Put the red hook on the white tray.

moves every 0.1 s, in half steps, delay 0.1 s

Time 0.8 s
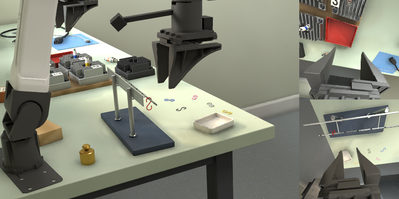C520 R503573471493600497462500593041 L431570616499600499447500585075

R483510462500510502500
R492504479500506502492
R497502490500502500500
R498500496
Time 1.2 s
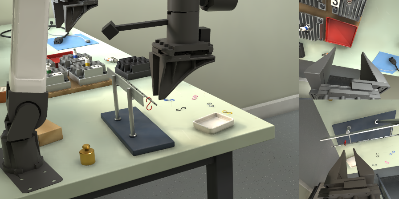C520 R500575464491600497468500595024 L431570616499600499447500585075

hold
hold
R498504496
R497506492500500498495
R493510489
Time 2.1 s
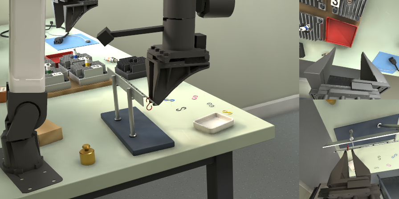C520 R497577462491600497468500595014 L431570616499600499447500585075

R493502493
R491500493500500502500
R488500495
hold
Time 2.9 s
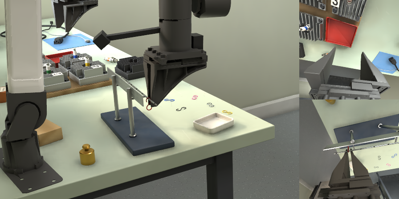C520 R496578462493600498468500595001 L431570616499600499447500585075

hold
hold
hold
R494496496
R498492498
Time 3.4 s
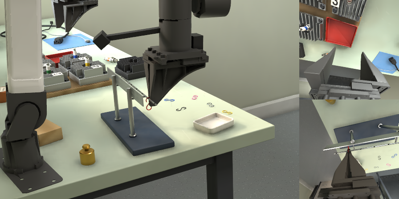C520 R496578462493600498468500595001 L431570616499600499447500585075

R502488500
R504486498
R506486499
R510486501
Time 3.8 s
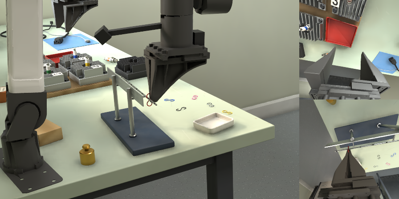C520 R497576462492600497468500595001 L431570616499600499447500585075

R514486501
R516486503
R520490504
R522492506
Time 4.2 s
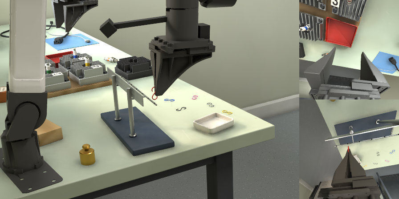C520 R500573463492600497468500595001 L431570616499600499447500585075

hold
R506498501
hold
hold
R508502503502500502500
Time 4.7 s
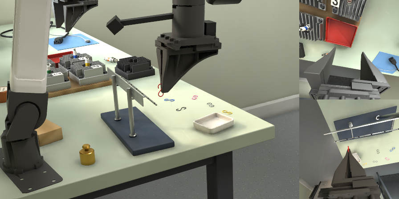C520 R502572464492600497468500595001 L431570616499600499447500585075

R517506507504500502500
R535510517508500501500
R550514526512500501500
R563520533516500501500
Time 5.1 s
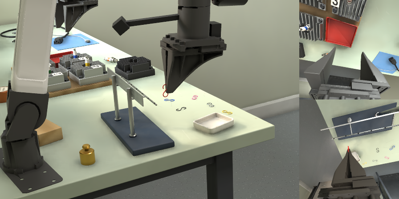C520 R506573465491600500468497595001 L431570616499600499447500585075

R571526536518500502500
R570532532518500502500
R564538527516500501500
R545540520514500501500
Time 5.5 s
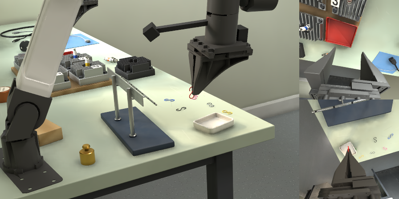C520 R519578472490599511468486594001 L431570616499600499447500585075

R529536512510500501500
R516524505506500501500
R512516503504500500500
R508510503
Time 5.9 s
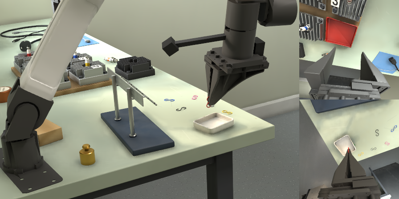C520 R525584475489598518469480593001 L431570616499600499447500585075

hold
R504504500502500500500
hold
hold
R506510501
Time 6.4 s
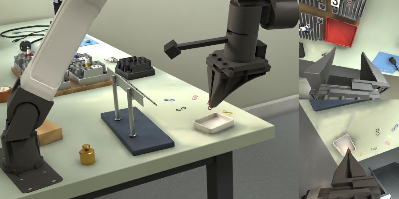C520 R525585475489598519469479593001 L431570616499600499447500585075

R504518498
R500530498
R498538498
R498534498
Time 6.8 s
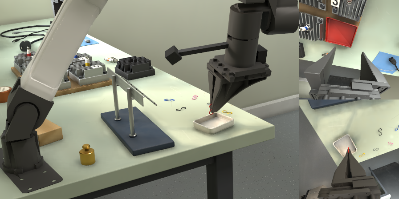C520 R526589475490598519469479593001 L431570616499600499447500585075

R498526498
hold
hold
hold
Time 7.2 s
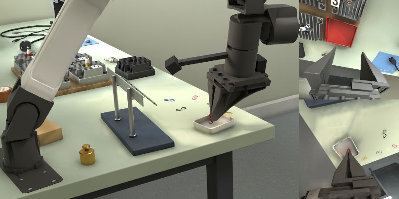C520 R525592475490598519469479593001 L431570616499600499447500585075

R500504498502500500510
R502502498
R500496500
R500488502500500500503
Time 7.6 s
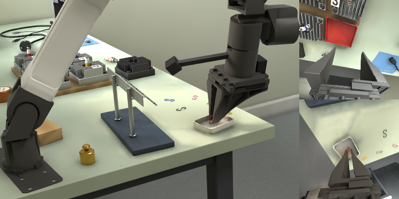C520 R525592475489598519469478592011 L431570616499600499447500585075

R502472498
R504454498500500498519
R502432502502500498500
R502418498502502498523
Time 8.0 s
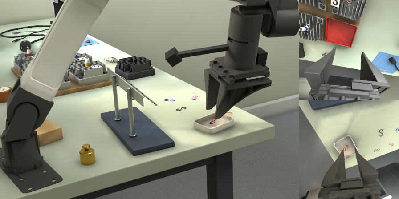C520 R525587475489598519469478593033 L431570616499600499447500585075

R500422500
R500442500
R498466500
hold
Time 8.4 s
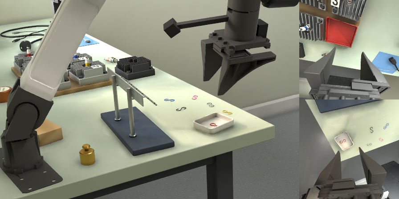C520 R525574475489597519469478593055 L431570616499600499447500585075

R500492498500500500500
hold
hold
hold
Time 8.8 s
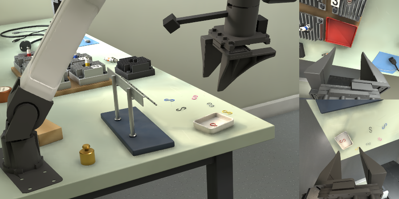C520 R525573475489598519469478593055 L431570616499600499447500585075

R500498500
hold
hold
hold
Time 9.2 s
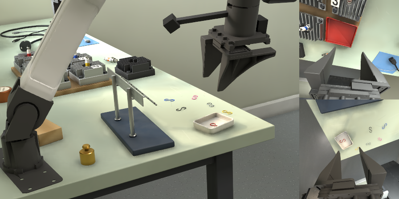C520 R525573475489598519469478593055 L431570616499600499447500585075

hold
hold
hold
hold
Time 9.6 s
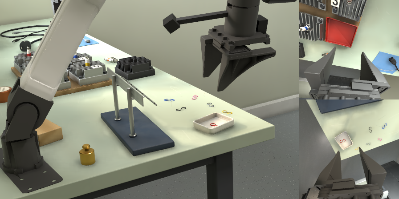C520 R525573475489598519469478593055 L431570616499600499447500585075

done
